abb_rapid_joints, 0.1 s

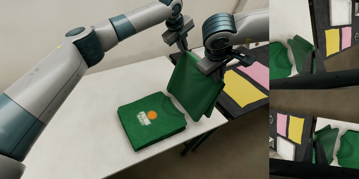R joints 119 45 -117 128 -98 100 54, 533 -347 363, 22 -50 -84, -33 77 -54, 8. L joints 88 -7 -76 56 83 -67 -94, 735 -259 363, 22 -50 -84, 34 -77 55, 8. Torso joints 815. Base. Head 0 48. Camera 136 -4 738, 67 0 -75, 0 -100 0
T_ROB_R: MoveAbsJ [118.8,45.3,-117.3,127.8,-97.6,99.9,53.6], vmax, fine, tool0;
T_ROB_R: g_MoveTo 7.6;
T_ROB_L: MoveAbsJ [88.3,-7.3,-76.1,56.3,82.8,-67.5,-94.0], vmax, fine, tool0;
T_ROB_L: g_MoveTo 7.6;
Set_torso [814.7];
Set_base [0.0,0.0,0.0];
Set_head [0.0,48.0];

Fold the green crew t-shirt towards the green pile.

T_ROB_R: MoveAbsJ [118.2,43.2,-116.7,128.6,-96.6,100.2,56.4], vmax, fine, tool0;
T_ROB_R: g_MoveTo 7.1;
T_ROB_L: MoveAbsJ [88.1,-4.4,-77.1,61.2,82.9,-67.1,-91.9], vmax, fine, tool0;
T_ROB_L: g_MoveTo 6.7;
